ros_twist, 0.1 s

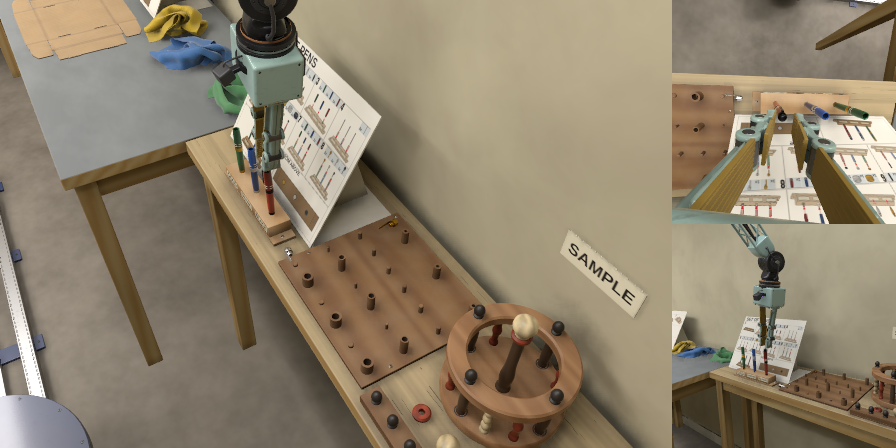R 770 -77 184, -1 15 -99, 10 98 14, 26. Camera 453 -894 869, 35 61 -71, 87 -49 0

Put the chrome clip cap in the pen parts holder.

twist: {linear: {x: -0.007, y: 0.007, z: -0.013}, angular: {x: -0.27, y: 0.00, z: 0.30}}
gripper: {position: 0.026}
